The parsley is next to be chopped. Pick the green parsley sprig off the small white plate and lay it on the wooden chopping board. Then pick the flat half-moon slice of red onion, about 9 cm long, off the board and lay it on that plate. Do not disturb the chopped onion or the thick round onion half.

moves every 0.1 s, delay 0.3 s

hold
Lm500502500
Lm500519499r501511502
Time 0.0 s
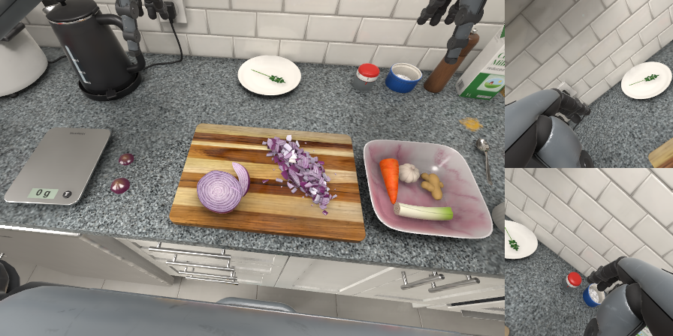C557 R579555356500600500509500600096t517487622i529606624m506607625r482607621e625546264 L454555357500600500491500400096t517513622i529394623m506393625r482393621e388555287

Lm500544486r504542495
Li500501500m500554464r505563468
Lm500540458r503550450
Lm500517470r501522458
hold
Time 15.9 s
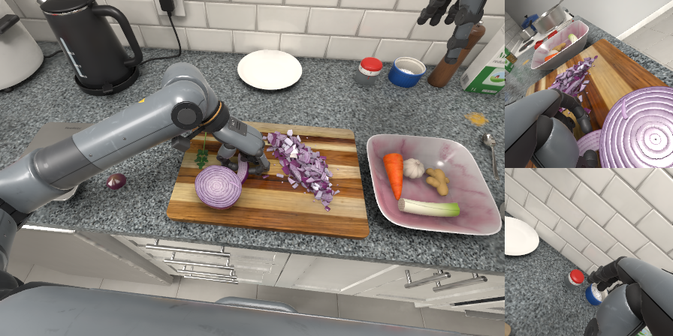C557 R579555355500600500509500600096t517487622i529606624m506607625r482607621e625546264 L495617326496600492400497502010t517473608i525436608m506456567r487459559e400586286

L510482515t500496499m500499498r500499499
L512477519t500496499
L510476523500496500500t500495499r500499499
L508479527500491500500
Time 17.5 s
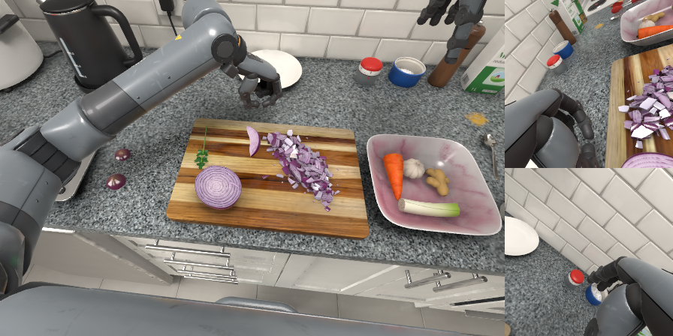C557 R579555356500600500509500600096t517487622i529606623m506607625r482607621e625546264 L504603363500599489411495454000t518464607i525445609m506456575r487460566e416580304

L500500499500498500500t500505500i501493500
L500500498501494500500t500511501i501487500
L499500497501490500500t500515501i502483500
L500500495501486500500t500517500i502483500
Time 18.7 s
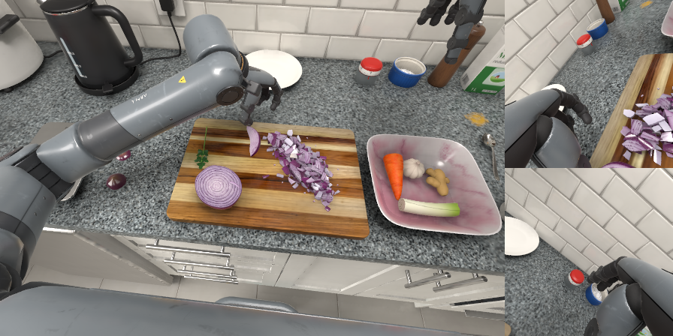C557 R579555356500600500509500600096t517487622i529606624m506607625r482607621e625546264 L504604357504600493440496420040t517492617i527414619m506456575r487460566e412584299

L500501490501483500500
L500502489501483501500
L500502490501482501500
L500502491501483500500
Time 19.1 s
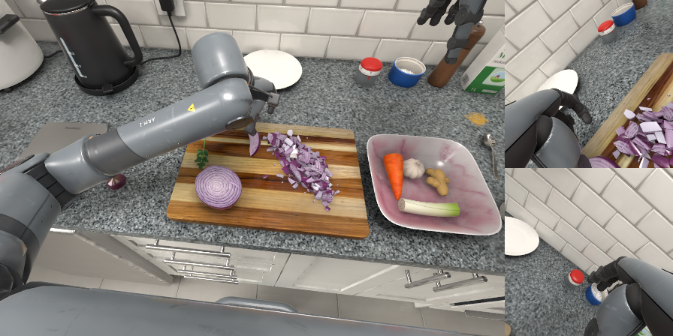C557 R579555356500600500509500600096t517487622i529606624m506607625r482607621e625546264 L504605353505600495463498407041t517494618i527414619m506456575r487460566e414588297

L500502492501483500500
L500502493501483501500
L500500495501484501500
L500500497501487501500e509501504
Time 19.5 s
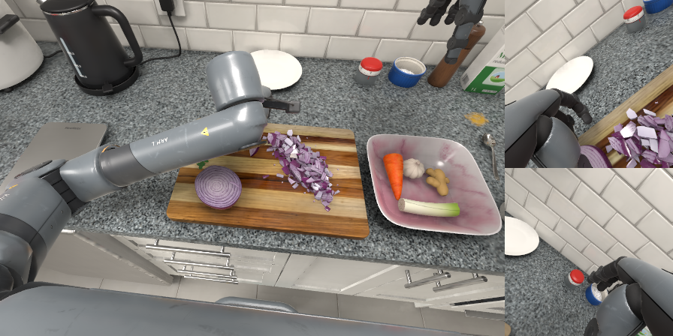C557 R579555356500600500509500600096t517487622i529606623m506607625r482607621e624546264 L504606349506600498489499401041t517494618i527414619m506456575r487460566e417591297

L500501498501492500500
L500500499500496500500
hold
hold
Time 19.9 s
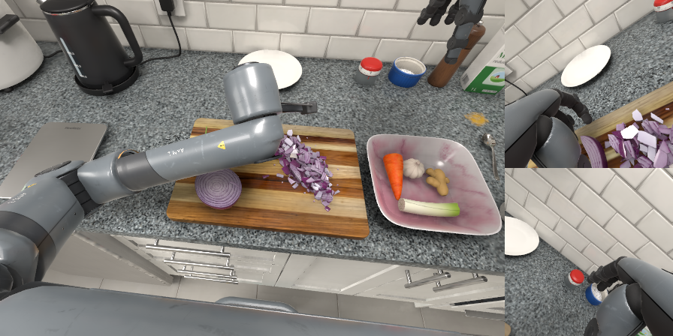C557 R579555356500600500509500600096t517487622i529606624m506607625r482607621e624546264 L504606347505600501511500401041t517494618i527414619m506456575r487460566e422593298

L500500500
L500501500
L500503500
L499505500499500500500
L499505500
L500505500499500500500
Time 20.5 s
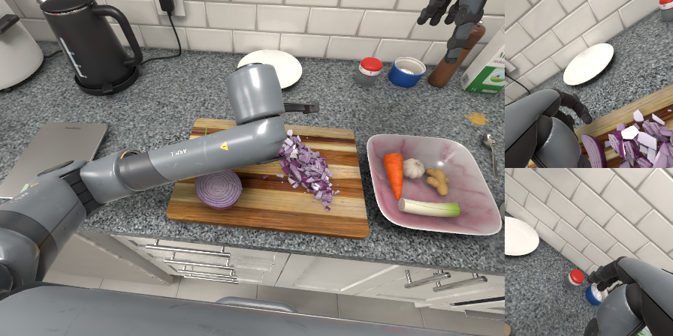C557 R579555356500600500509500600096t517487622i529606623m506607625r482607621e624546264 L504606347505600501513500401041t517494618i527414619m506456575r487460566e423593298

L500505500
L500505500499500500500
L499506500
L499506500
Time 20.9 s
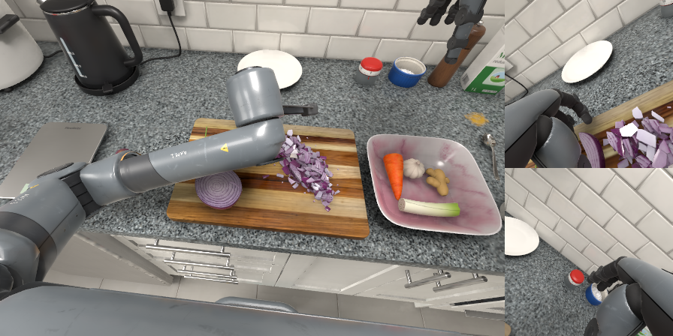C557 R579555356500600500509500600096t517487622i529606623m506607625r482607621e625546264 L504608347505600499513499401041t517494618i527414619m506456575r487460566e423594297

L500505500
L500505500
L500505500
L500505500
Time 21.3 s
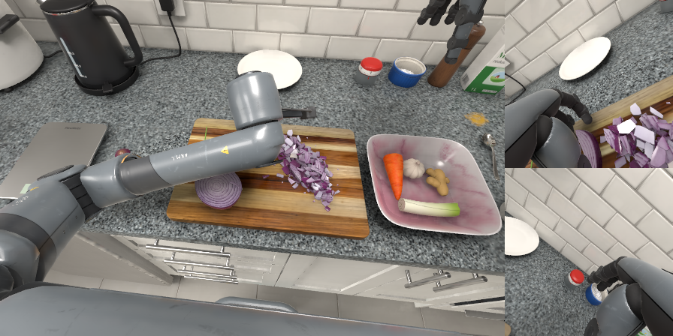C557 R579555356500600500509500600096t517487622i529606623m506607625r482607621e625546264 L503611347505600499513498401041t517494618i527414619m506456575r487460566e423595296

L500505500
L500505500
L500505500
L500500500
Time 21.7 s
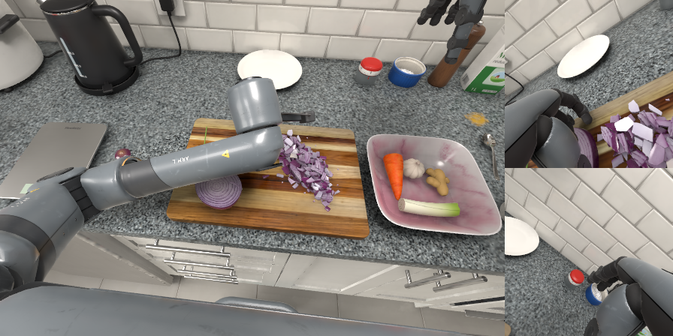C557 R579555356500600500509500600096t517487622i529606623m506607625r482607621e624546264 L504613347505600499513498401041t517494618i527414619m506456575r487460566e422595296

Lt500499500
L500500500i500500501
hold
hold
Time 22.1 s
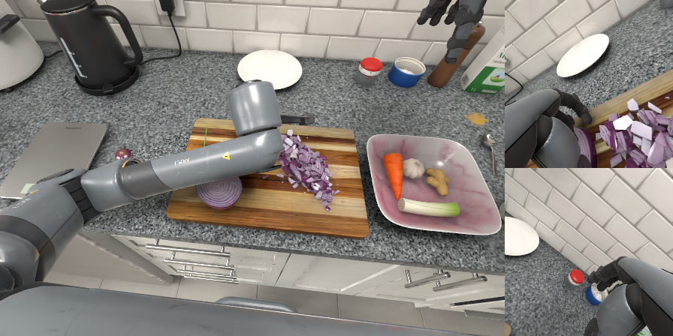C557 R579555356500600500509500600096t517487622i529606623m506607625r482607621e625546264 L504614347505600499513498401042t517494618i527414619m506456575r487460566e422596296

hold
hold
L496500501
L492499501500499500500
